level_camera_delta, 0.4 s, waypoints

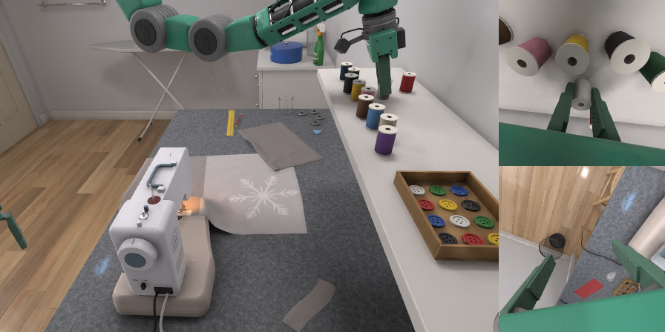R -569 516 462, 0 100 0, 81 0 58, 104. L 299 265 691, 26 97 -5, 21 0 98, 27. Base. Camera 738, -2 55 83, 100 3 0

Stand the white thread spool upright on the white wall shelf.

R500500500 L500500500500500500519 B500500500
